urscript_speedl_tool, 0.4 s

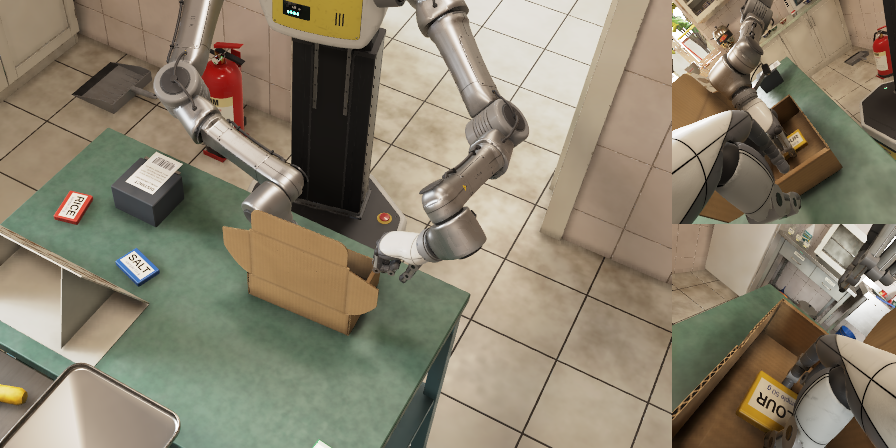R 25 1520 1153, 0 100 0, 90 0 -43, 35, tips 13 15 134, 16 83 135, 7 48 68, -11 47 60. L 183 1397 1092, -3 100 3, 90 4 -43, 14, tips 15 -29 134, 17 -71 135, 7 -47 81, -11 -44 71. Base. Camera 2362, 4 75 66, 100 -5 0

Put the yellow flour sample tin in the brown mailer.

speedl(in_tool([0.000, 0.002, -0.001, 0.00, 0.00, 0.00]), a=5) # right
rq_move(163) # right
set_thumb([-0.001, -0.040, 0.003]) # right
set_index([-0.003, 0.038, 0.006]) # right
set_middle([0.000, 0.000, 0.000]) # right
set_ring([0.000, 0.000, 0.000]) # right
speedl(in_tool([0.000, 0.000, 0.000, 0.00, 0.00, 0.00]), a=5) # left
rq_move(220) # left
set_thumb([0.000, 0.000, 0.000]) # left
set_index([0.000, 0.000, 0.000]) # left
set_middle([0.000, 0.000, 0.000]) # left
set_ring([0.000, 0.000, 0.000]) # left
set_base([0.000, 0.000, 0.000])
